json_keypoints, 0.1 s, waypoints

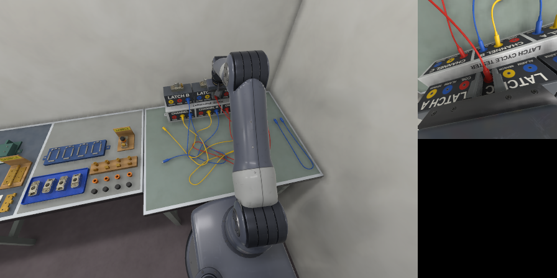R 709 -48 139, 26 0 -97, 0 100 0, 24. Base. Camera 13 139 753, 56 -12 -82, -20 -98 0
{"arm": {"points": [677.9, -48.6, 255.0, 709.2, -70.5, 139.1, 709.2, -26.2, 139.2]}, "base": [0.0, 0.0, 0.000]}

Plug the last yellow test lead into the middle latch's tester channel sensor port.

{"arm": {"points": [668.2, -49.2, 261.3, 700.3, -70.8, 145.5, 700.4, -26.5, 145.7]}, "base": [-0.2, 0.1, 0.000]}
